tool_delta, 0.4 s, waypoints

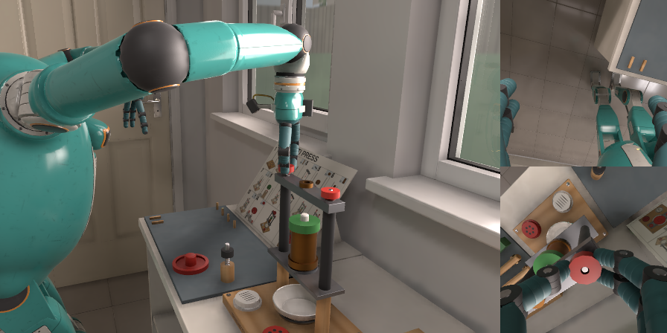R 74 215 792, -1 100 -1, 20 1 98, 21, tips 0 -20 145, 12 18 146, -12 19 146. L -374 235 1345, 0 100 0, 57 0 -82, 126, tips 0 75 145, 12 -74 147, -12 -74 147. Base. Camera 521, 0 27 96, 100 -1 0

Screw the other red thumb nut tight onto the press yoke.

R499500500500499523485t500524489i500482493m500478491 L500500499 B500500500
